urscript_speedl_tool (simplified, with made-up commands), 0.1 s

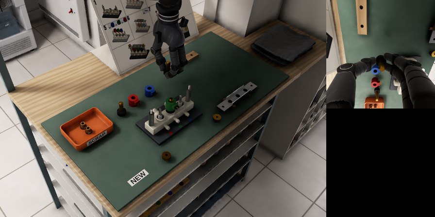R 40 691 849, 3 100 -4, 68 -5 -73, 16, tips 0 -22 176, 15 17 178, -15 17 178. Base. Camera 785, 3 72 69, 100 -4 0

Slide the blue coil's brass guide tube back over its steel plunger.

speedl(in_tool([-0.065, 0.121, -0.185, 0.00, 0.00, 0.00]), a=5)
rq_move(252)
set_thumb([0.000, 0.000, 0.000])
set_index([0.000, 0.000, 0.000])
set_middle([0.000, 0.000, 0.000])
set_base([0.000, 0.000, 0.00])
